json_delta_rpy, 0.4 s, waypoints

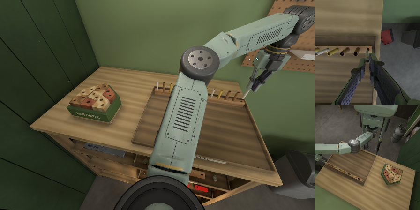R 692 -412 134, -1 -1 -100, -19 -98 1, 9. Base. Head 2 45. Camera 237 2 451, 71 2 -70, 3 -100 0

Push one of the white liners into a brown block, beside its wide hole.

{"arm": {"position": {"x": -8.8, "y": 84.1, "z": 67.6}, "rotation": {"roll": 0.0, "pitch": 0.0, "yaw": 0.1}, "grip": 0.06}}
